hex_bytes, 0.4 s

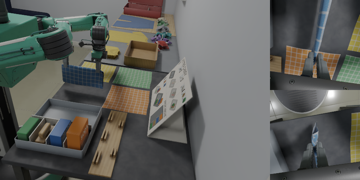R -333 555 1081, 1 100 0, 12 0 99, 8. L -148 555 1054, 0 100 0, 14 0 99, 8. Base. Camera 1523, 6 53 84, 99 -11 0

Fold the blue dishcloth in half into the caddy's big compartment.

7FE7FE7ED800800800EF28058047E9800800800EF3800800800
